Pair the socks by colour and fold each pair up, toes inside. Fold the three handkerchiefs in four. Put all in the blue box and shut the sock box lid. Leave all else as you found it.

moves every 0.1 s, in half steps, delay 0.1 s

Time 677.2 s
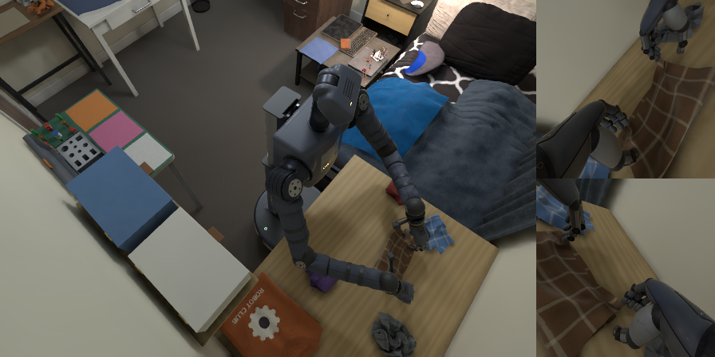C565 R625821270498600501598502480042t515519624i521575625m504575625r487576622l472578609e528786296 L649821320498600503449497586045t515483624i521423625m504423625r488423622l472421609e629786419

R503466487498504493500t500496500i500503500m500503500r500503500l501503500 L510466495497514497500t501504500i500496500m500497500r500496500l500496500
R500468487498504493500t500497500i500503500 L507470498497516497500t501508500i500492500m500492500r500492500l500493500
R498470487500504494500 L506472500496520499500m500493500
R494472489500504494500 L504476501497524500500t500505500
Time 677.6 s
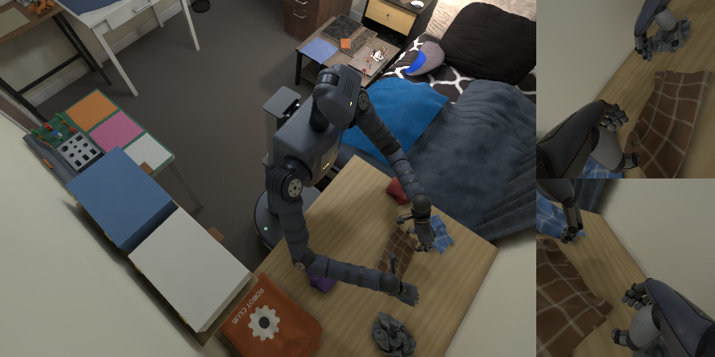C565 R626814268503600499597497478049t515515624i521579625m504579625r487579622l473582609e527785295 L651815319501600501459500591059t515490624i521416625m504416625r488415622l472413609e632783419

R491474489498504496500 L502480504499526502500l500499500
R486476488500504497500 L502482507500528500500e524480512
R485478487500504497500 L502482507498528499500
R481480489500504497500 L502484507497526500500
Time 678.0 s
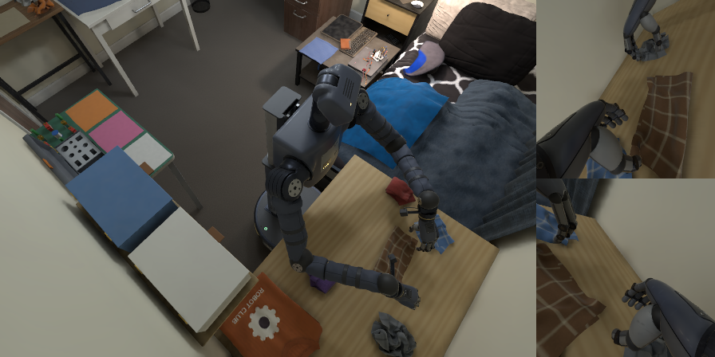C565 R623808265506600498596493474050t515514624i521579625m504579625r487580622l473582609e524785293 L651810320501600499482501598065t515493624i521414625m504413625r488413622l472411609e638778422

R479482490500504497500 L501486508499526502500
R477486490498504496500 L499490510499526502500
R475488492497504497500 L498492511497524500500
R477492493498504499500 L498494511497522500500
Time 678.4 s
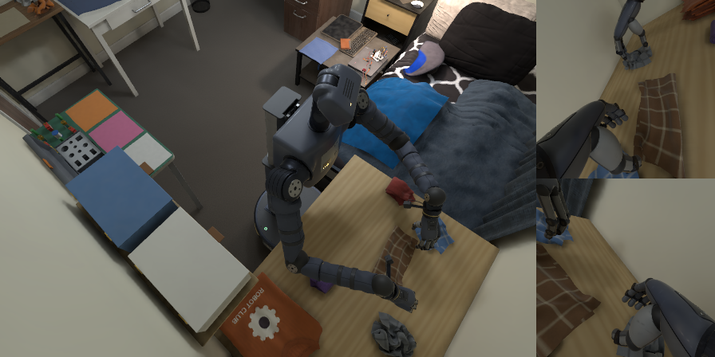C565 R619805263509600497595491472050t515514624i521579625m504579625r487580622l473582609e521785293 L651808322500600498499502600065t515493624i521414625m504413625r488413622l472411609e640776423

R477494496501504498500 L497496510500518500500
R479498497 L497498510500514500500
R481500497498502499500 L496498507500512500500
R490500499 L498500506
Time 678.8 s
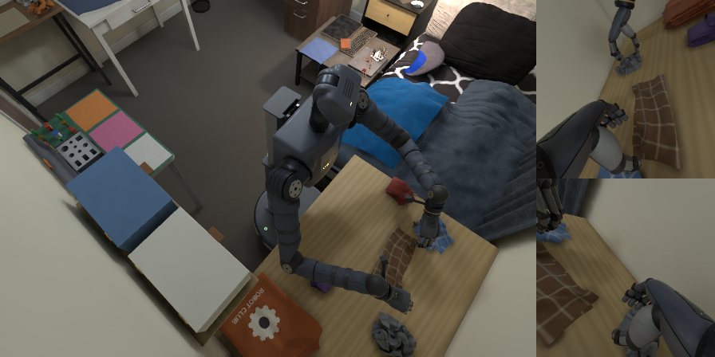C565 R614804262510599497595490469050t515514624i521579625m504579625r487580622l473582609e516785292 L651807324500600497512503599065t515493624i521414625m504413625r488413622l472411609e641775425

R497498500500500500500
hold
hold
L496506499499506502500t500495500i500506500m500505500r500505500l501504500
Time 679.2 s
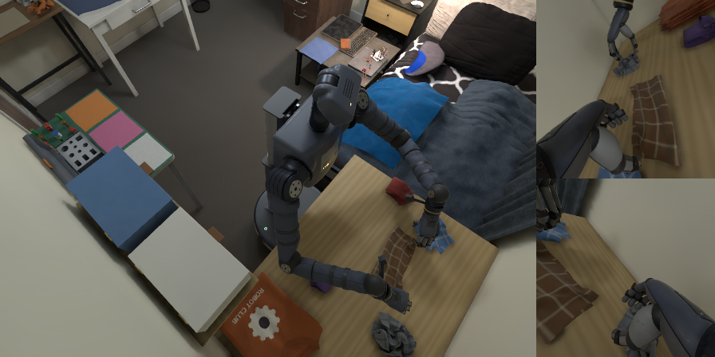C565 R614804262510599497595490469050t515514624i521579625m504579625r487580622l473582609e514786292 L651807325500600497514503599065t515493624i521414625m504413625r488413622l472411609e641775426

R500500500 L494512498499514502500
L493518499500520500500t500495500m500505500r500505500l500504500
L493522499500522500500m500501500l500502500
L490528499500526500500t500493500i500504500m500502500
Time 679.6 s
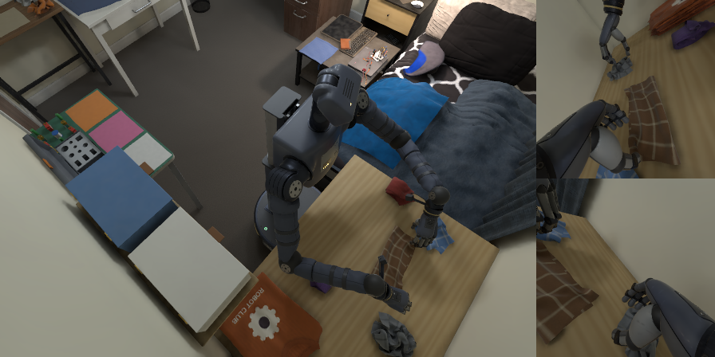C565 R614804262510599497595490469050t515514624i521579625m504579625r487580622l473582609e515786292 L649810324499600497525503597054t515488624i521419625m504419625r488418622l473416609e641775425

L490532499500528500500t500499500i500502500m500501500
L493534499500530500500i500499500
L493538499500530500500
L494540500500524500500
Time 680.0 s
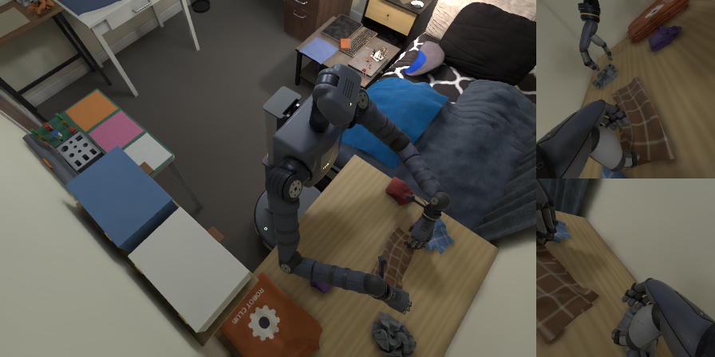C565 R614804262510599497595490469050t515514624i521579625m504579625r487580622l473582609e515786292 L647818324498600497548503588052t515486624i521420625m504420625r488419622l473417609e640775420

L494540500500516500500
L497538500500510500500
L497536500500506500500
L497532500500504500500
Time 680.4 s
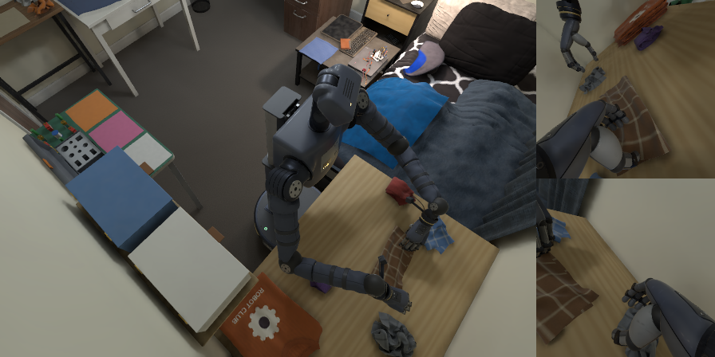C565 R614804262510599497595490469050t515514624i521579625m504579625r487580622l473582609e515786292 L646826324498600498555503583052t515487624i521420625m504420625r488419622l473417609e638776418

L499528502500504500500r500504500l500503500
L500516500t500495500i500503500m500501500r500506500l500506500
Lt500490499i499505500m500503499
L500508500497500500500t500486498i499507499m500504499
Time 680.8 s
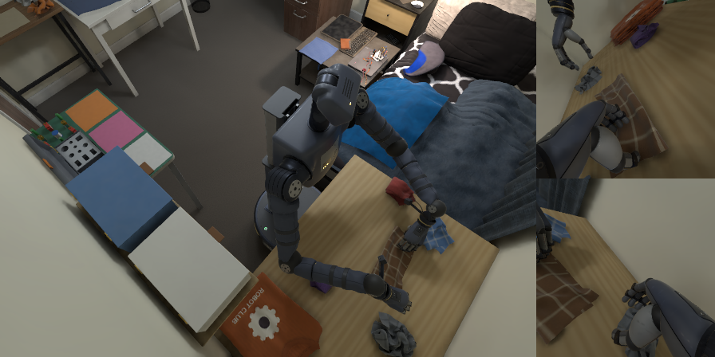C565 R613804262510599496595489469050t515514624i521579625m504579625r487580622l473582609e515786292 L646829324498600498557503582051t515486624i521421625m504420625r488423622l473421610e637777417

L500508500496500502500t501486498i500506499m500504499r500502500l500503500
L499508502497500503500t501489499i500505500m500504500r500504500l500504500
L499506502497500503500i500504500m500504500r500505500l500504500
L499506502497500503500t501495500i500504500m500504500r500505500l500504500
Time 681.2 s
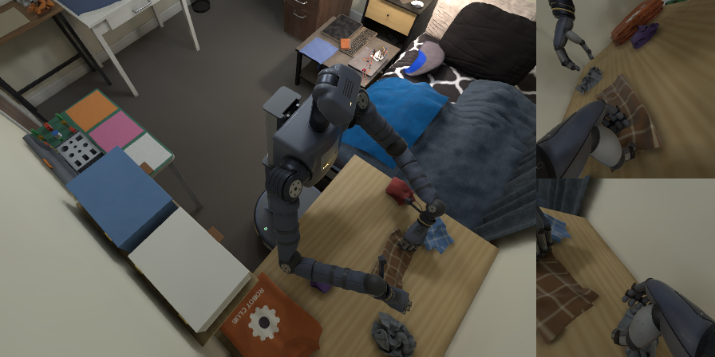C565 R614804262510599497595490469050t515514624i521579625m504579625r487580622l473582609e515786292 L646830324498600496557505582030t515472622i521428625m504425624r488427622l473425609e637778417

Lt501495500i500505500m500504500r500504500l500504500
L500506500497500503500t501495499i500505500m500504500r500504500l500504500
Lt501495499m500504500r500503500l500504500
Lt501495499i500504499m500504500r500504500l500504500
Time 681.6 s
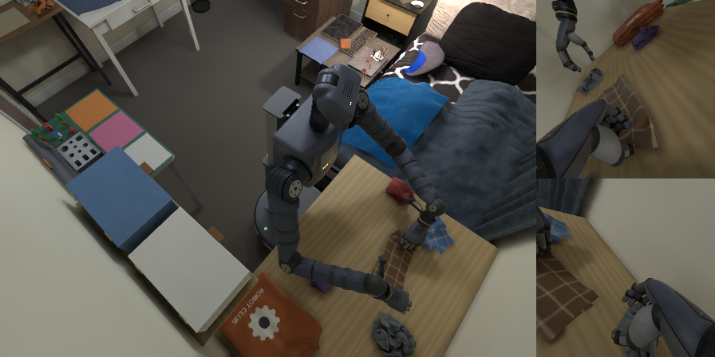C565 R614804262510599497595490469050t515514624i521579625m504579625r487580622l473582609e515786292 L646830324496600494557507582019t516467622i521434625m504431624r488433622l472431610e636778418

L500504503499500502500m500504500
L500504503497500503500t500496500i500503500r500503500l500502500
Lt500497500i500503500m500503500l500502500
L500504500499500502500t500497500i500503500r500502500l500503500
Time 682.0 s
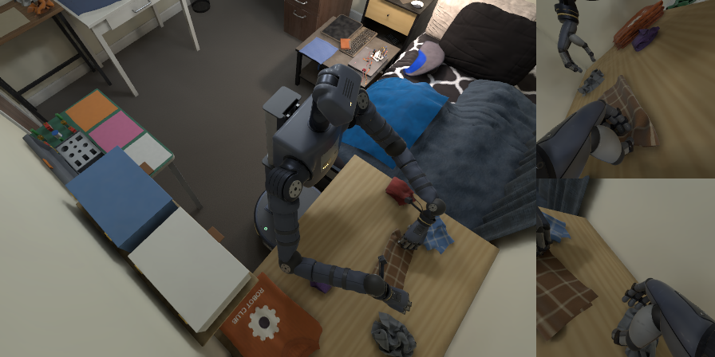C565 R614804262510599497595490469050t515514624i521579625m504579625r487580622l473582609e515786292 L646830324495600492557509581012t516463622i521438624m504435625r488437622l472434610e636779418

L500504500497500503500t500496499i500503499m500503499r500503500l500503500
Li500503499m500503499l500503500
L499504502499498502500r500502500
Li500502500
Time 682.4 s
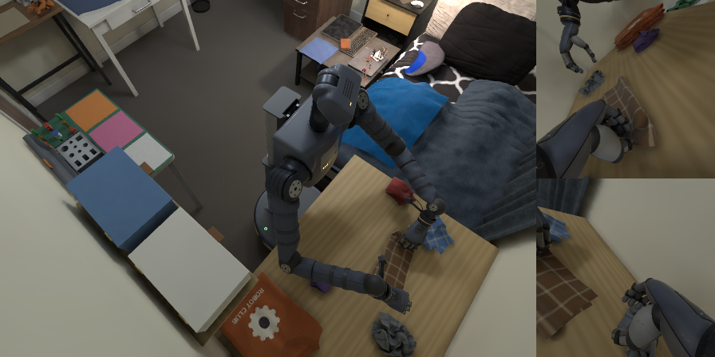C565 R614804262510599497595490469050t515514624i521579625m504579625r487580622l473582609e515786292 L646830324494599491557511581007t515460621i521440624m504437624r488440622l472438610e636779418

Lt501498500m500501500
Li500502500r500501500l500501500
Lt501498500i500503500m500502500
Lt501497499r500502500l500501500
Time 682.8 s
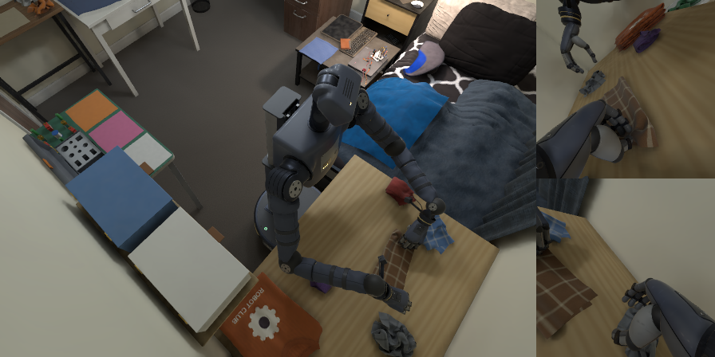C565 R614804262510599497595490469050t515514624i521579625m504579625r487580622l473582609e515786292 L646830324493599490557512581005t515459621i521441624m504438624r488441622l472439610e636779419

Lm500503500l500501500
Li500503499l500502500
L502504501500500500500t501497499r500501500
hold
hold
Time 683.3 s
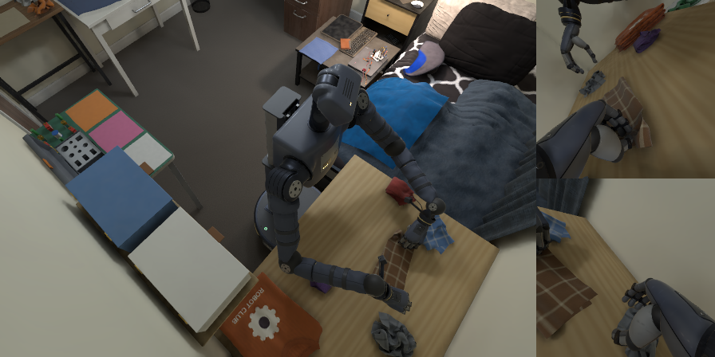C565 R613804262510599497595490469050t515514624i521579625m504579625r487580622l473582609e515786292 L646830324493599490557512581003t515459621i521442624m504440624r488443622l472441609e636779419

L502502501t501493498i500505499m500502500
Lt502483493i499510496m500505498
Lt503478490i499514495m500507498r500501500l500501500
L502502501t503479490r500502500
L502494501i499514495m501506498l500502500
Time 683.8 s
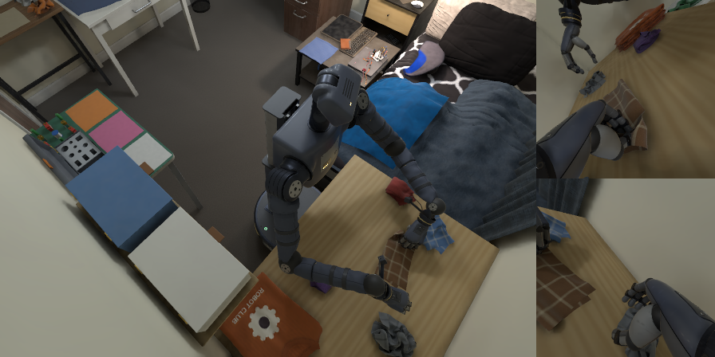C565 R613804262510599497595490469050t515514624i521579625m504579625r487580622l473582609e515786292 L646830324493599490557512581000t516454620i521442624m504444624r488444622l472442609e636779419

L502486501503500500500t503480490i499516494m501506498r500502500l500502500
L500476497t503480489m500507497r500502500l500502500
L497468495501500498500t503479489i500517493r500502500l500502500
L495466493503500497500
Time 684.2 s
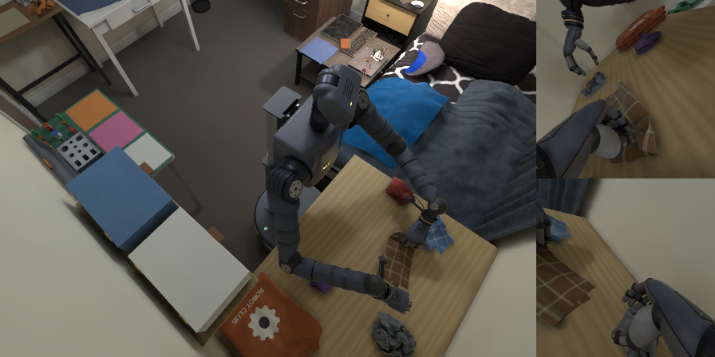C565 R614804262510599497595490469050t515514624i521579625m504579625r487580622l473582609e515786292 L646826323494599491557511581000t515454621i520442625m504444624r488446622l472444610e637778419

L494468492r500501500
L492468488504500498500t503479489i498518493m501506498l501501500
L490472484504498498500r500501500
L485472477505498497500
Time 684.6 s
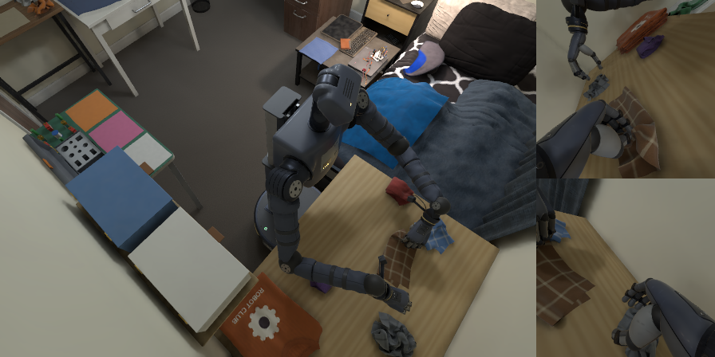C565 R614804262510599497595490469050t515514624i521579625m504579625r487580622l473582609e515786292 L644819321496600494557508582000t516453621i523443625m504445624r488447622l472445610e638776417

L479474472507498495500m501507497r500501500l500501500
L476476466507496495500t503478488
L476480464505496497500
L476488464505498497500
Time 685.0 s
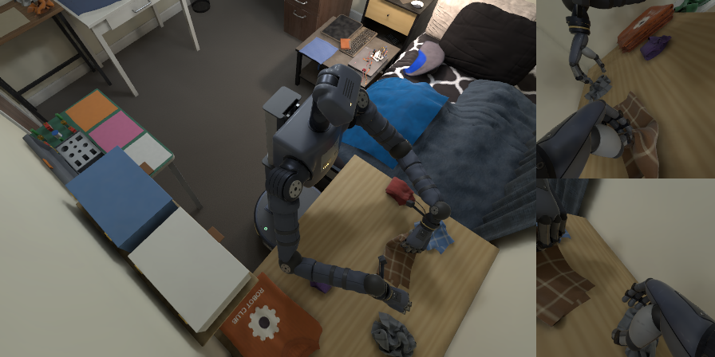C565 R614804262510599497595490469050t515514624i521579625m504579625r487580622l473582609e515786292 L640814315499600498555502583000t517453621i523443625m504445624r488448622l473446610e639773411

L478494468507498495500r500501500e496482465
L478502470508498494500
L481504470508498494500
L482510474507498495500
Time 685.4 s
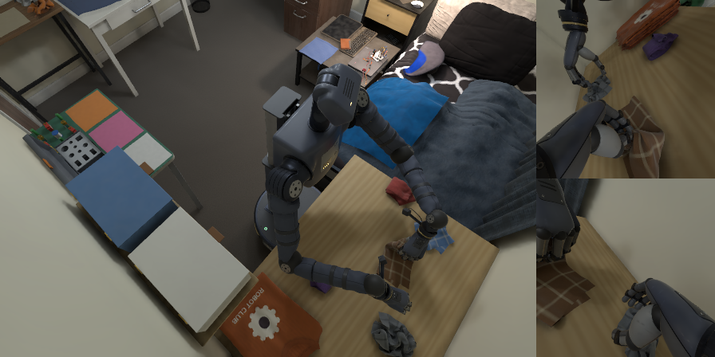C565 R614804262510599497595490469050t515514624i521579625m504579625r487580622l473582609e515785292 L635813308502600504554495584000t517453621i523443625m504445624r488449622l473446610e637770403

L485510477505498494500
L486512480505500497500
L489510485504500498500
L494506492
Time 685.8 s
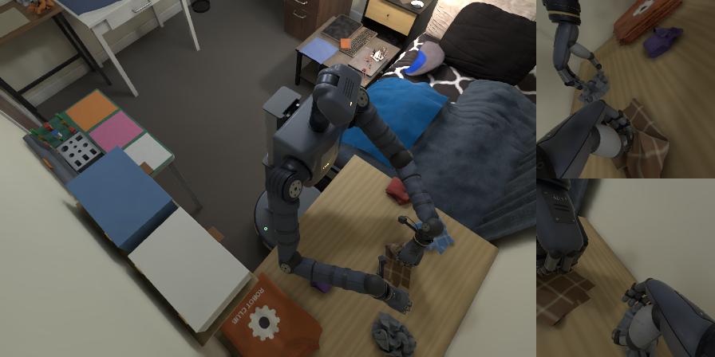C565 R614804262510599497595490469050t515514624i521579625m504579625r487580622l473582609e515786292 L632816303505599509553490584000t517453621i523443625m504445624r488449622l473447610e634768396

hold
hold
hold
hold
L506496508497500500500
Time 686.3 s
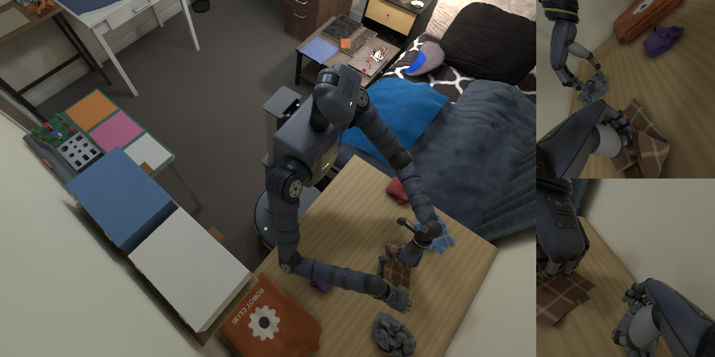C565 R614804262510599497595490469050t515514624i521579625m504579625r487580622l473582609e515785292 L632816303506599509553489584000t517453621i523443625m504445624r488449622l473447610e634768395

L510492516496500502500
L515490523495500503500
L516492527493502505500
L519494530493502505500
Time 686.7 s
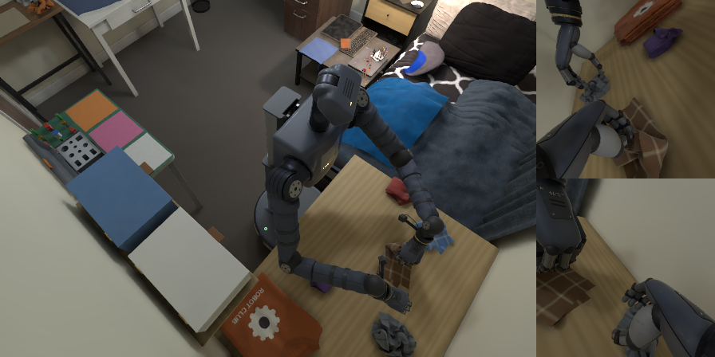C565 R614804262510599497595490469050t515514624i521579625m504579625r487580622l473582609e515785292 L634814306504600506553493584000t517453621i523443625m504445624r488449622l473447610e636770401

L521496531493502505500
L521498534493502505500
L523504535493502505500
L524510536496502505500
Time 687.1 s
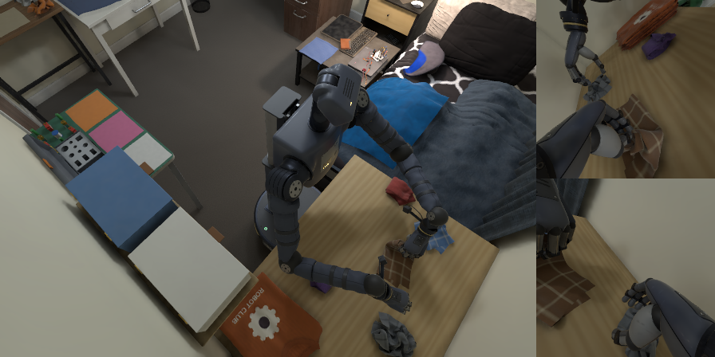C565 R614804262510599497595490469050t515514624i521579625m504579625r487580622l473582609e515785292 L638814312501600501554499584000t517453621i523443625m504445624r488449622l473447610e638772407

L526518538496504505500
L523524535496504502500
L519526530497502503500
L516526524499502502500
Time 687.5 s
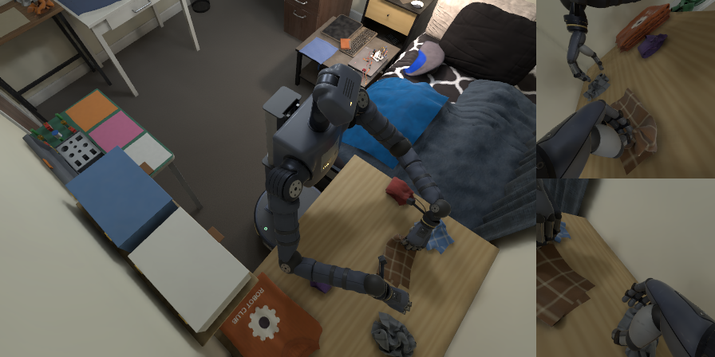C565 R614804262510599497595490469050t515514624i521579625m504579625r487580622l473582609e515785292 L643817320498600497556503583000t517453621i523443625m504445624r488449622l473447610e639774415

L513528522
L511530518
L508528512
L505526510
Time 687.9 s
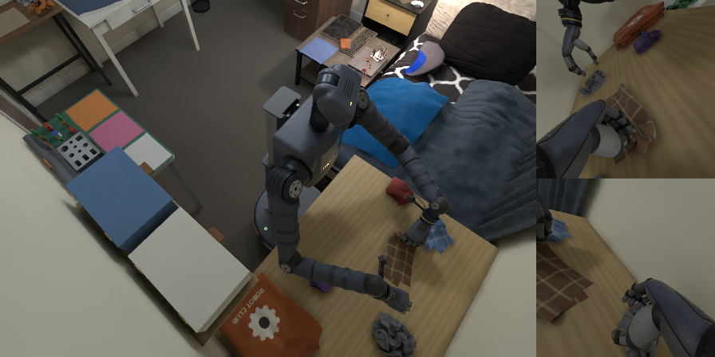C565 R614804262510599497595490469050t515514624i521579625m504579625r487580622l473582609e515786292 L646823325498600497557504582000t517453621i523443625m504445624r488449622l473447610e639776419

L502522507
Lt501487493i497512495m500503498r499496500l499497500
L500502500501500498500t499501500i498504498m500498500r499493500l500495500
Lt499521503i499490500m500487501r500483500l500485500
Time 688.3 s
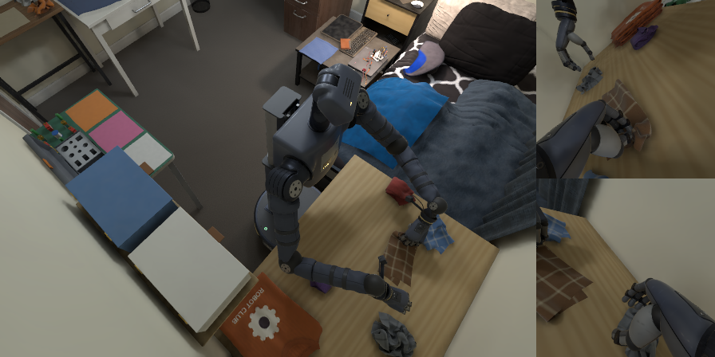C565 R614804262510599497595490469050t515514624i521579625m504579625r487580622l473582609e515785292 L647828326498600497557504582000t516453621i522443625m504445624r488448622l472446610e638777419

L500496500t499515504i499497500m500494501r500493500l500494500
L500494500t500520503i500488501m500489501r500489500l500490500
L500494500t500506501i500496500m500497500r500497500l500496499
L500492500t500511500i500489500m500489500r500490500l501490500
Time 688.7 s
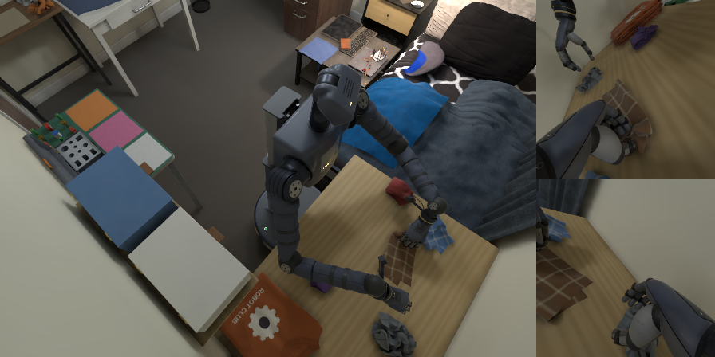C565 R614804262510599497595490469050t515514624i521579625m504579625r487580622l473582609e515785292 L647827326498600497557503582020t515471624i521436625m504436625r487435622l472435610e638777419

L500490500t500516500i500484500m500485500r501489500l500483500
L500492500t500522500i500478500m500483501r501482500l500477499
L500496500m500484500r500486500
Lr500488500
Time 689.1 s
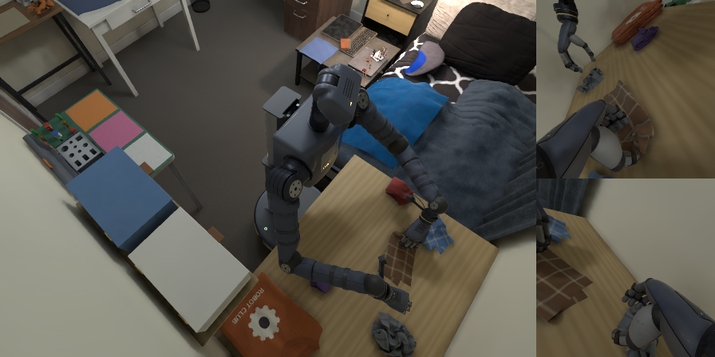C565 R614804262510599497595490469050t515514624i521579625m504579625r487580622l473582609e515785292 L647826326498600497557503582056t515489625i521417626m504419626r488420622l472414610e638777419

hold
Lm500498500
hold
hold
hold
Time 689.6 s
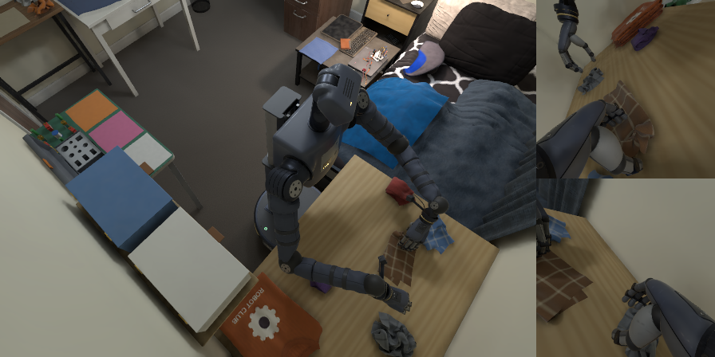C565 R614804262510599497595490469050t515514624i521579625m504579625r487580622l473582609e515785292 L647826326498600497557503582074t515497625i521409625m504409626r488409622l472407608e638776419

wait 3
L502484501
L500466503
L502456504
L503454508499500502500i500501500r500502499l500501501
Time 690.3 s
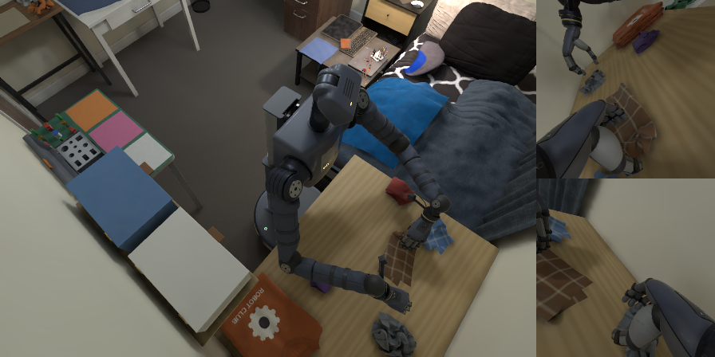C565 R614804262510599497595490469050t515514624i521579625m504579625r487580622l473582609e515785292 L647821326498600497557503582074t515497625i521409625m504409626r488409622l472407608e639776420

L505456512t500494500i500504500m500502499
L507460516499502502500t500498500i500501500m500502500
L512466526499502502500t500493500i500504500m500503500
L516470537499502502500t500502500i500499500m500501500e517486533
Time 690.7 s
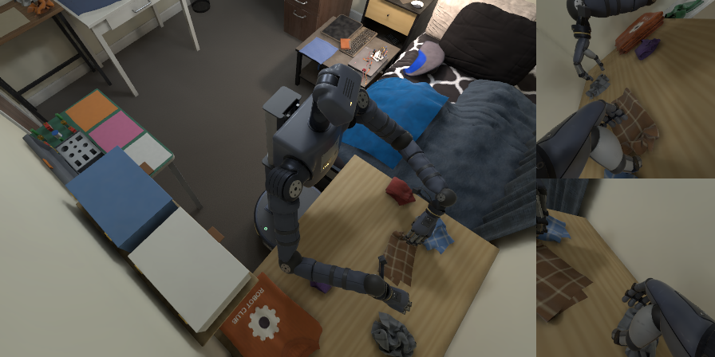C565 R614804262510599497595490469050t515514624i521579625m504579625r487580622l473582609e515786292 L648811329498600496558505582068t515494625i521411625m504411625r488411621l473410609e642773423

L521472552499504502500t500502500
L526474565m500499500
L530478573499504502500
L531480577
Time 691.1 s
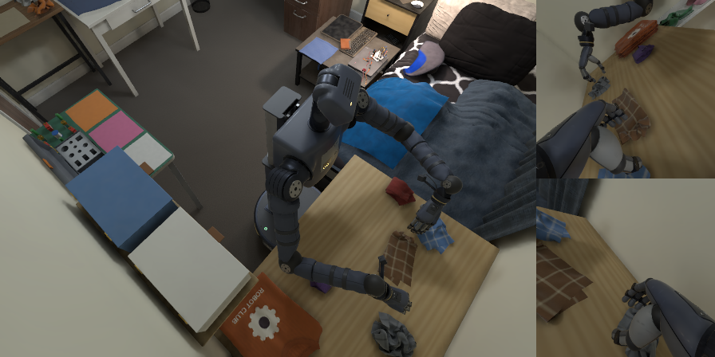C565 R614804262510599497595490469050t515514624i521579625m504579625r487580622l473582609e515786292 L653806342497600495559506580069t515495625i521411625m504411625r488411621l473410609e645770433

L530484576502504501500
L527490573502504501500
L528492569499504502500
L525496566499506502500
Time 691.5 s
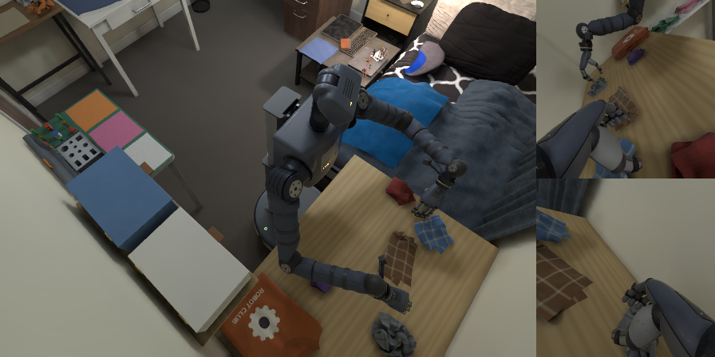C565 R614804262510599497595490469050t515514624i521579625m504579625r487580622l473582609e515786292 L661802360496600494562507578070t515495625i521411625m504411625r488411621l473410609e646767449

L523496565500506500500
L522496561502506501500
L520498557502506501500
L520498554500504500500
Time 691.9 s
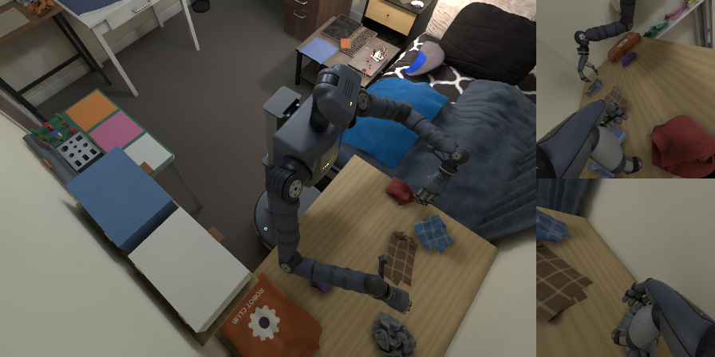C565 R614804262510599497595490469050t515514624i521579625m504579625r487580622l473582609e515786292 L665801372495600494565507575070t515495625i521411625m504411625r488411621l473410609e645765456

L518500550499504502500
L515500544
L513498537500502500500
L511500530500502500500
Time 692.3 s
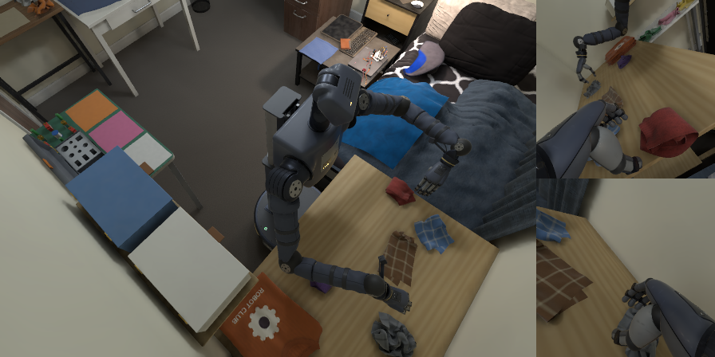C565 R614804262510599497595490469050t515514624i521579625m504579625r487580622l473582609e515786292 L669801382494600494567508574070t515495625i521411625m504411625r488411621l473410609e644763463

L506500518500502500500
hold
hold
hold
L490504502497500503500t500496500i500505500m500505500r500506500l500504500
